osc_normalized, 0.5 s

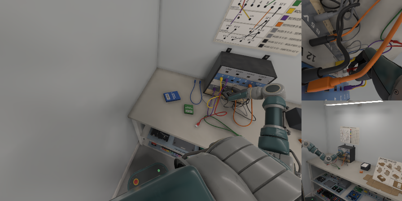R 367 -628 125, 99 3 -15, -15 42 -90, 0, tips 7 39 124, 17 55 126, 7 45 63, -10 43 56, -22 42 51. Base. Camera 117 -33 632, 54 -21 -82, -37 -93 0

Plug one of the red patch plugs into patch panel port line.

[0.002, -0.001, -0.003, 0.005, 0.002, -0.001, 1.00, -0.014, -0.077, 0.051, -0.020, 0.083, 0.064, 0.000, 0.000, -0.007, 0.000, 0.000, 0.000, 0.000, 0.000, 0.000, 0.000, 0.000, 0.000]
